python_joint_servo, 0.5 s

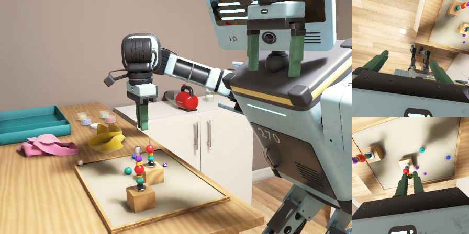R joints 144 29 -92 93 -70 98 -115, 511 -125 177, 0 0 -100, 0 -100 0, 15. L joints 18 139 56 101 145 -104 50, 362 237 362, 0 0 -100, 0 -100 0, 110. Torso joints 336. Base. Camera 835 784 445, -41 -88 -25, -90 43 -3
right.servo_j([2.517, 0.508, -1.601, 1.626, -1.220, 1.712, -2.002])
right.gripper.move(0.015)
left.servo_j([0.305, 2.435, 0.976, 1.763, 2.529, -1.807, 0.870])
left.gripper.move(0.110)
torso.move(0.336)
base.move(0.000, 0.000, 0.000)

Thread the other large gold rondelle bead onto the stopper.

right.servo_j([2.525, 0.476, -1.608, 1.647, -1.202, 1.689, -1.953])
right.gripper.move(0.009)
left.servo_j([0.304, 2.434, 0.976, 1.765, 2.529, -1.804, 0.870])
